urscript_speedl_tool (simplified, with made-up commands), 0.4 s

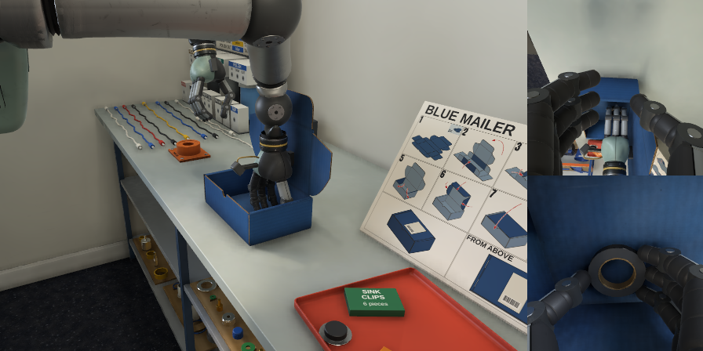R 21 444 860, 0 100 -1, -50 1 87, 53, tips 0 -34 145, 23 30 146, 0 37 146, -23 28 146. L -128 284 1103, 15 94 -30, 89 0 46, 29, tips 0 24 145, 23 -23 146, 0 -23 147, -23 -23 146. Base. Camera 1265, 0 39 92, 100 0 0

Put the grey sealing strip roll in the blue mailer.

right: speedl(in_tool([0.000, 0.000, -0.001, 0.00, 0.00, 0.00]), a=5)
right: rq_move(130)
right: set_thumb([0.000, -0.027, 0.003])
right: set_index([0.000, 0.015, 0.002])
right: set_middle([0.000, 0.029, 0.002])
right: set_ring([0.000, 0.014, 0.001])
left: speedl(in_tool([0.000, 0.000, 0.000, 0.00, 0.00, 0.00]), a=5)
left: rq_move(195)
left: set_thumb([0.000, 0.000, 0.000])
left: set_index([0.000, 0.000, 0.000])
left: set_middle([0.000, 0.000, 0.000])
left: set_ring([0.000, 0.000, 0.000])
set_base([0.000, 0.000, 0.000])
